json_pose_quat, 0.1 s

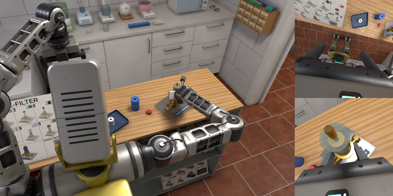R 472 -508 78, 65 -18 -73, -27 -96 0, 59. L 341 13 464, 0 0 -100, 0 -100 0, 110. Base. Camera -332 -29 931, 68 -26 -68, -35 -94 1
{"right": {"position": [0.472, -0.508, 0.078], "rotation": [0.051, 0.923, -0.126, 0.361], "gripper": 0.059}, "left": {"position": [0.341, 0.013, 0.464], "rotation": [0.001, 1.000, 0.000, 0.000], "gripper": 0.110}, "base": [0.000, 0.000, 0.000]}

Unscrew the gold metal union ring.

{"right": {"position": [0.472, -0.510, 0.078], "rotation": [0.005, 0.931, -0.009, 0.365], "gripper": 0.053}}
